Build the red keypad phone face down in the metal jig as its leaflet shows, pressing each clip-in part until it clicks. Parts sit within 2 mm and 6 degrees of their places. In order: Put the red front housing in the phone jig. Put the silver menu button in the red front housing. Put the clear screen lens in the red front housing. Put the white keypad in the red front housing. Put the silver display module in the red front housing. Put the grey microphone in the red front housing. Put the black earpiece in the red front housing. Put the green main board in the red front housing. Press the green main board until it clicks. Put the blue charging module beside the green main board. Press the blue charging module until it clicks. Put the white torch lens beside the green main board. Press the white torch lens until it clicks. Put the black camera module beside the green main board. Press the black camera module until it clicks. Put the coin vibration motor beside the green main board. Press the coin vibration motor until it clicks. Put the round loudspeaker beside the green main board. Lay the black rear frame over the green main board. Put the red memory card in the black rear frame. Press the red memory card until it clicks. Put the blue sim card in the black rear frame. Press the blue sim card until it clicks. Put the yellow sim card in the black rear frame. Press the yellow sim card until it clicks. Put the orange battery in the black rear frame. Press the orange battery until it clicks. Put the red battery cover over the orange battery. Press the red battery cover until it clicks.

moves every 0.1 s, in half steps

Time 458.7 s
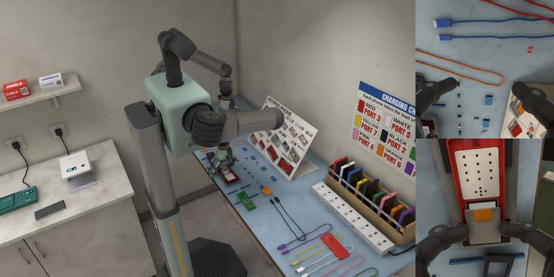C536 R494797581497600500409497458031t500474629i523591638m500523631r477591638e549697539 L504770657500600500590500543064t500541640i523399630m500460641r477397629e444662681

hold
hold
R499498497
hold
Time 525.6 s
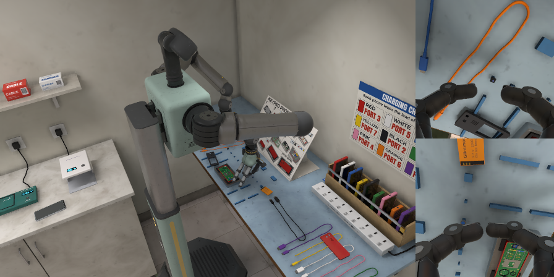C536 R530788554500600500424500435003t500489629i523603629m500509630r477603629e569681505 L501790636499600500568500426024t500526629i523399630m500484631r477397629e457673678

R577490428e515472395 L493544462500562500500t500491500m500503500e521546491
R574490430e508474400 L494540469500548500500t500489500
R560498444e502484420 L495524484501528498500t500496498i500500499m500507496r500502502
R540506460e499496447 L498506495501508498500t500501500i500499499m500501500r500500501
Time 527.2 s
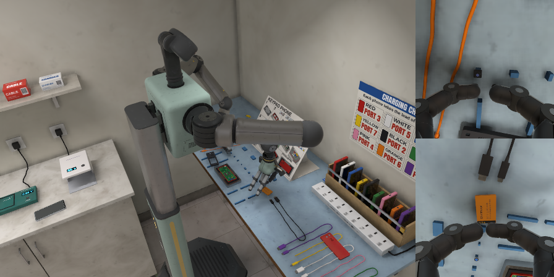C536 R547787538500600500424500435003t500489629i523603629m500509630r477603629e570676481 L497803626500600500542500409009t500514629i523397629m500487630r477399631e463685675

L498516499
L498508499
hold
L498502499
hold
L498498499
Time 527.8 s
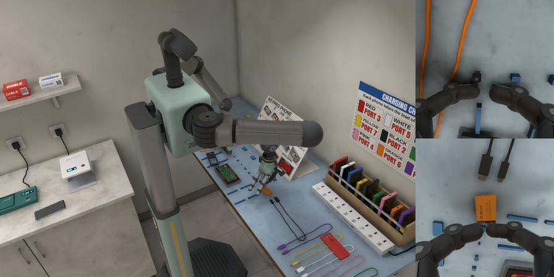C536 R547787538500600500424500435003t500489629i523603629m500509630r477603629e570676481 L497805626500600500542500409009t500514628i523397629m500487630r477399631e463687674

L498484499t500501501
L502468501
L509474514
L516490525
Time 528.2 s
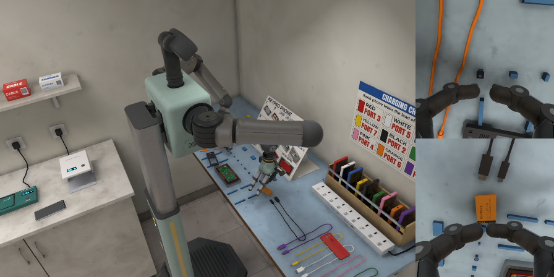C536 R547787538500600500424500435003t500489629i523603629m500509630r477603629e570676481 L498801628500600500542500409010t500515629i523397629m500487631r477399631e462684675

L512506520
L505512507
L502510501
hold
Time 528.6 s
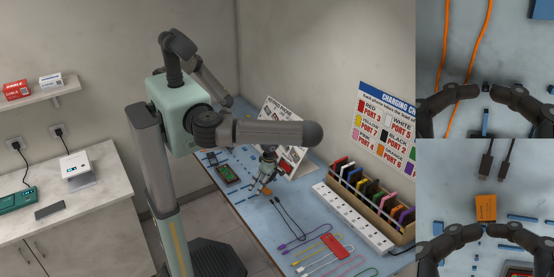C536 R547787539500600500424500435003t500489629i523603629m500509630r477603629e570676481 L500803630500600500542500409010t500515629i523397629m500487631r477399631e462684675

hold
L496498498
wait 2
Lt500498500m500502500r500498498
Lt500495500m500505500
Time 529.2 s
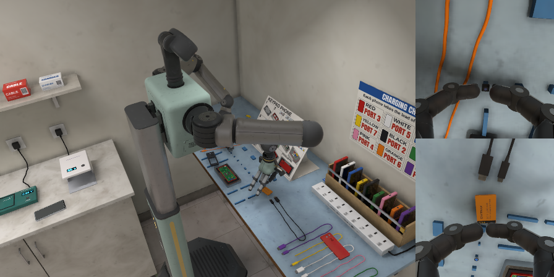C536 R547787539500600500424500435003t500489629i523603629m500509630r477603629e570676481 L500803630500600500542500409010t500514629i523397629m500487631r477399631e462684675

hold
Lt500495500m500505500
Lt500498500m500502500
Lt500499498i500502501m500503498r500498498
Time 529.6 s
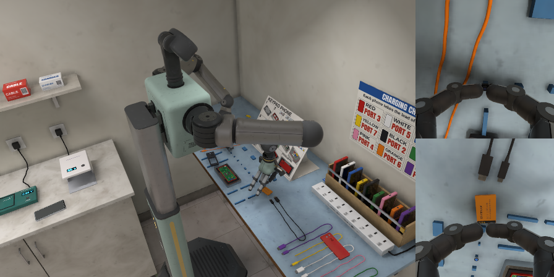C536 R547787538500600500424500435003t500489629i523603629m500509630r477603629e570676481 L500803630500600500542500409003t500511630i523397629m500490631r477400632e462684675

Lt500498497i500506505m500505496r500501501
Li500506505r500504503
Lt500497498i500506504m500506497r500505504
Li500506505m500505498
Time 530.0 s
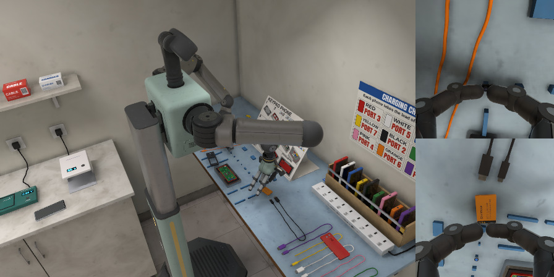C536 R547787539500600500424500435003t500489629i523603629m500509630r477603629e570676481 L500803630500600500542500409003t500511629i523403634m500491630r477404635e462684675

Li500506504r500505504
hold
L498498499i500507504r500503502
L498492499
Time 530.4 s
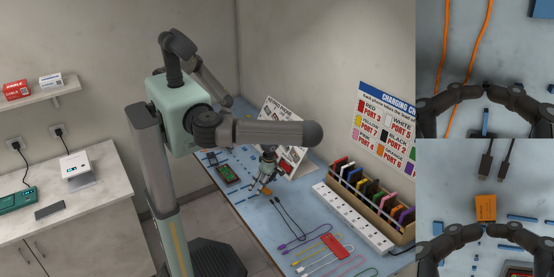C536 R547787539500600500424500435003t500489629i523603629m500509630r477603629e570676481 L500803630500600500542500409003t500511629i523411639m500491631r477409639e462684675

L498484499
L499476497i500503502r500497498
L501472498
L501480498
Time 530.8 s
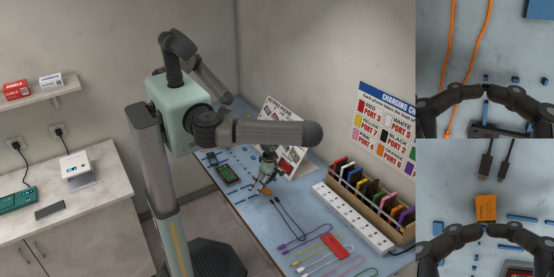C536 R547787539500600500424500435003t500489629i523603629m500509630r477603629e570676481 L500798630500600500542500409003t500511629i523414641m500491631r477409639e461682676

L499492497
hold
hold
L494494477
L489488449i500501501
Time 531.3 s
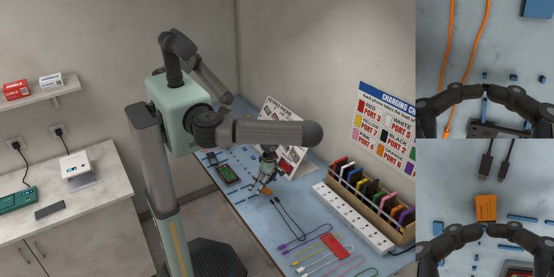C536 R547787539500600500424500435003t500489629i523603629m500509630r477603629e570676481 L499797628500600500542500409003t500511629i523415641m500491631r477407638e462682676

L483484421e550506479
L482484402
L480484394
L477486386
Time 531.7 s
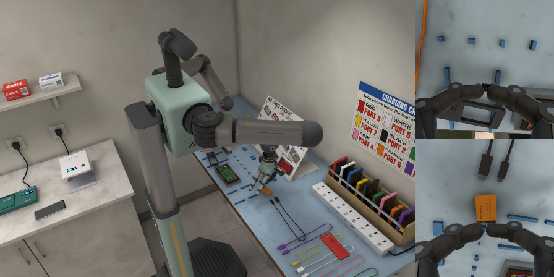C536 R547787538500600500424500435003t500489629i523603629m500509630r477603629e570676481 L496794609500600500542500409003t500511629i523415642m500491631r477407638e475685669

L478492388
L480500398
L484512419e563532434
L489522449
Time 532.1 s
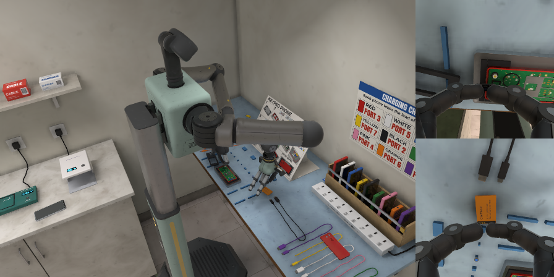C536 R547787538500600500424500435003t500489629i523603629m500509630r477603629e570676481 L492794589500600500542500409003t500511629i523416642m500491631r477407638e492692654

L492516473
hold
hold
hold
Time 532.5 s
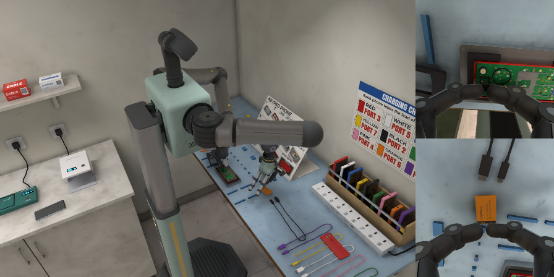C536 R547787538500600500424500435003t500489629i523603629m500509630r477603629e570676481 L491796584499600500542500409003t500511629i523416642m500491631r477407638e494695651

hold
hold
L498506499
L497512501501500498500
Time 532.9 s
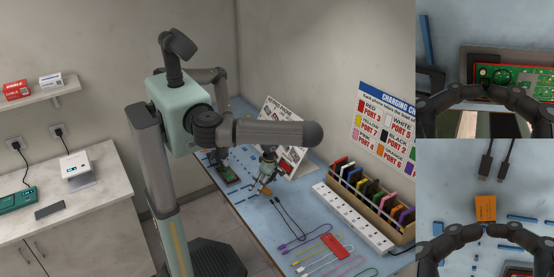C536 R547787538500600500424500435003t500489629i523603629m500509630r477603629e570676481 L491798584500600500542500409003t500511629i523416642m500491631r477407638e493695651

L497512501
L497508501
L498504499
hold
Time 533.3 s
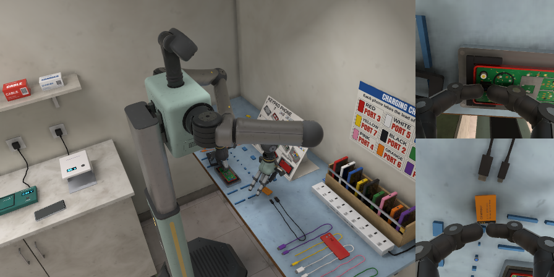C536 R547787538500600500424500435003t500489629i523603629m500509630r477603629e570676481 L491799584500600500542500409003t500511629i523416642m500491631r477407638e493697651

hold
hold
Lt500498499m500503498
Lt500501500m500501500
Lm500499500
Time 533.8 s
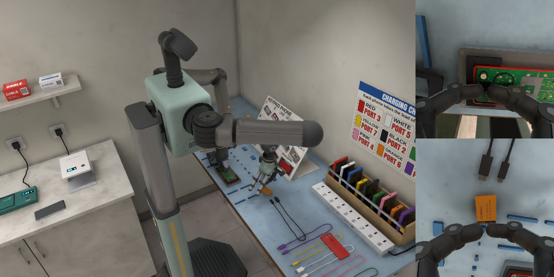C536 R547787538500600500424500435003t500489629i523603629m500509630r477603629e570676481 L491799584500600500542500409003t500511629i523416642m500491631r477407638e493697651

hold
Lt500502500m500498500
Lt500502500m500498500
Lt500505500m500497500
Lm500497500
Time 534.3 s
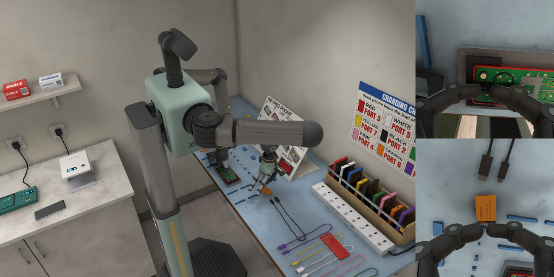C536 R547787538500600500424500435003t500489629i523603629m500509630r477603629e570676481 L491799584500600500542500409008t500514629i523416642m500489631r477407638e493697651

Lt500503500
Lt500501500
L497496501t500495500i500482487m500503500r500490492
L497488501t500496499i500483488m500505498r500491492
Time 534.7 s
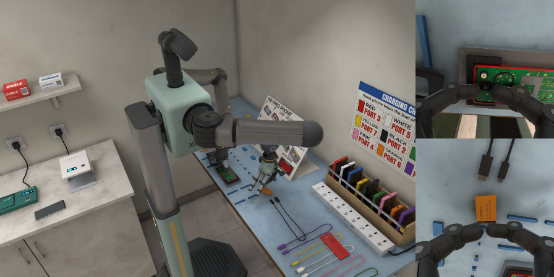C536 R547787538500600500424500435003t500489629i523603629m500509630r477603629e570676481 L491799584500600500542500409009t500514629i523408637m500488631r477404635e493697651

L498480504t500492496i500491494m500512493r500495496
L496476507t500488493i500505504m500518488r500502501
L495482504t500499501i500496497m500498502r500496496
L496492503t500500501i500497497m500500502r500496497
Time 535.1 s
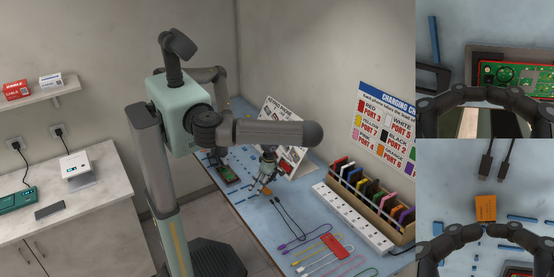C536 R547787538500600500424500435003t500489629i523603629m500509630r477603629e570676481 L490795585500600500542500409000t500510627i523402633m500495628r477402633e493694652

Lt500502503i500493494m500495504r500494495
hold
L498498499t500501501
hold
hold
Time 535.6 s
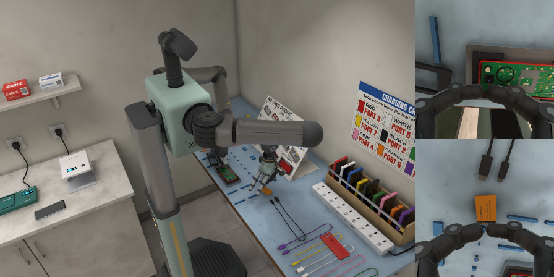C536 R547787538500600500424500435003t500489629i523603629m500509630r477603629e570676481 L490795585500600500542500409002t500511629i523398629m500491630r477397629e493694652

L498510499
L498518499
L498516499
L496512498
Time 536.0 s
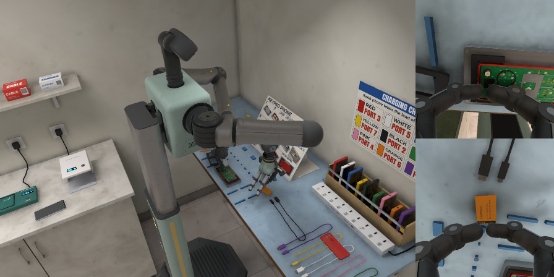C536 R547787538500600500424500435003t500489629i523603629m500509630r477603629e570676481 L490798585500600500542500409002t500511629i523398629m500491630r477397629e493696652

L496510500
L497508501
hold
hold
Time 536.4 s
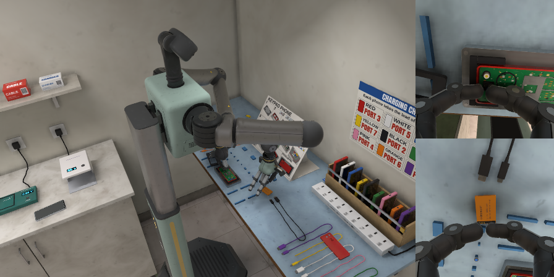C536 R547787538500600500424500435003t500489629i523603629m500509630r477603629e570676481 L490799585500600500542500409002t500510627i523398629m500491630r477397629e492697652

L497504501
Lt500502502
L497504501t500502503
hold
Lt500503504
hold
L496502503
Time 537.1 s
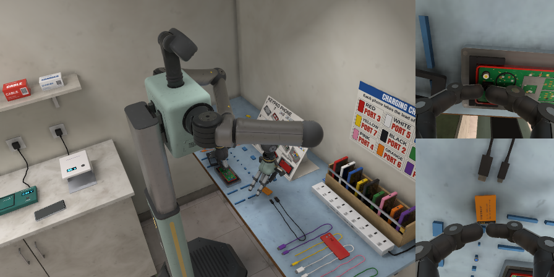C536 R547787538500600500424500435003t500489629i523603629m500509630r477603629e570676481 L490799584500600500542500409001t500510627i523398629m500491630r477397629e492697652

L496494503t500504505
L497486501
L498478499
L498476499t500501500
